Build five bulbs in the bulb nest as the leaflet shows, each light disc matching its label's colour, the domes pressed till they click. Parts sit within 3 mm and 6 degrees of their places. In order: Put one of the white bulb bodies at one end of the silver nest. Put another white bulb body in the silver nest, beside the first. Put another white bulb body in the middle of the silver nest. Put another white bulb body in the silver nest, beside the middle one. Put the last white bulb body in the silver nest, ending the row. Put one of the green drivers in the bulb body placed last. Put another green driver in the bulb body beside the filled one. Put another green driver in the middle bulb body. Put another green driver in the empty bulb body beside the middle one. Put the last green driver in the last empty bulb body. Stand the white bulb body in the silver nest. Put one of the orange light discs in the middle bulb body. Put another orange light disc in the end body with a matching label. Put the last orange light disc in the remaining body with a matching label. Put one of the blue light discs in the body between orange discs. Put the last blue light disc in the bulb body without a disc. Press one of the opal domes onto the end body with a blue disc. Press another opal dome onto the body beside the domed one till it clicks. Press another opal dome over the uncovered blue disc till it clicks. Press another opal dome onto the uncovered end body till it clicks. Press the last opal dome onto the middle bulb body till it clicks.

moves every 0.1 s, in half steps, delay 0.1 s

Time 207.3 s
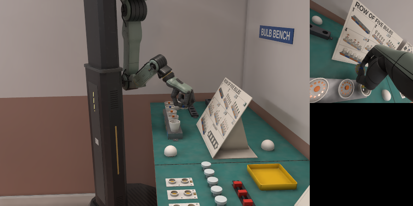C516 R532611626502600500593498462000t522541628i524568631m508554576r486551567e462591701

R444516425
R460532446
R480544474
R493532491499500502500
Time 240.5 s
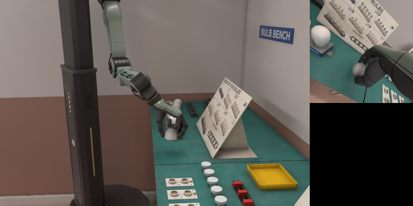C516 R514618567500600499600500503048t520523648i531590650m508590650r487549571e455561642

R508452587
R511468597r500502498
R512478601
R511484603
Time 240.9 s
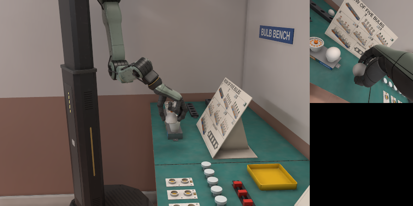C516 R516607585500600499600500503048t520523648i531590650m508590650r487551568e452566657

R509486603
R510486601503500499500
R512486601
R512490601
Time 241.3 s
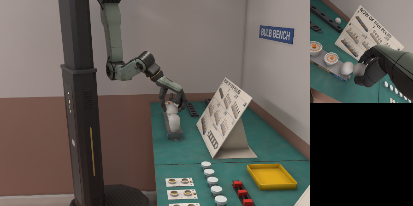C516 R518603608500600499600500503048t520523648i531590650m508590650r487552567e446569673

R510496601
R508520589
R507548572
R504558544
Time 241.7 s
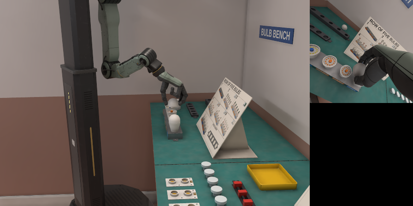C516 R520604629500600499600500503048t520523648i531590650m508590650r487552567e437569687

R502552518
R501532504
R500512500
hold
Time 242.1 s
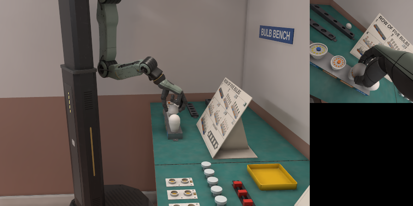C516 R521614635500600500600500503048t520523648i531590650m508590650r487552567e432569691

hold
R498512499
R498524499t502520496i499489498m499490497r500499501
R499526502t503529493i498484497m499486496
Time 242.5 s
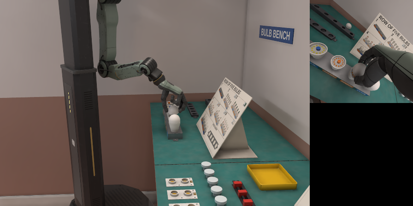C516 R521615635500600500600500503048t520523648i531590650m508590650r487552567e432569691

R500520500t503530493
R500516500t503530492i498483496m500486496
R500516500t503531492r500501500
R500524500i498484497
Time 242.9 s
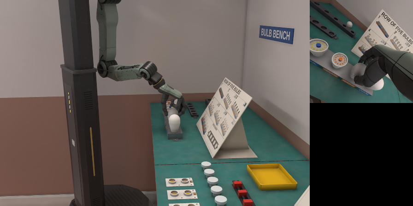C516 R521619635500600500600500503047t520523648i531589650m508589649r487551568e432569691

R500528500
R499528502
R499526502
hold
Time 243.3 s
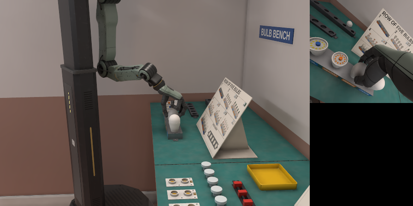C516 R521621635501600500600499503046t519523648i531589650m508588648r487552568e432569691

R497522503
hold
hold
R499516504
R499508504
